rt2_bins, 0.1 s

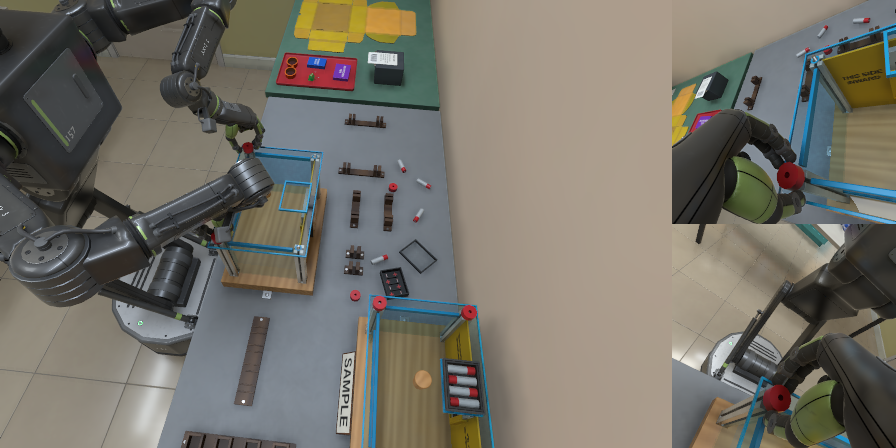R 420 -181 213, -1 0 -100, -100 10 1, 25, tips 15 26 125, 24 66 125, 6 66 126, -10 40 66, -22 39 60. L 424 96 214, 0 1 -100, -82 -57 0, 28, tips 15 -23 125, 23 -66 126, 6 -67 126, -10 -40 66, -21 -39 59. Base. Camera 701 -570 892, -3 55 -83, 100 9 3

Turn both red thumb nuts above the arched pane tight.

0 128 129 128 128 128 95 203 128 125 127 128 126 128 128 126 128 128 128 128 128 128 128 128 127 127 128 128 95 195 128 128 128 128 130 129 128 131 128 128 128 128 128 128 128 128 128 128
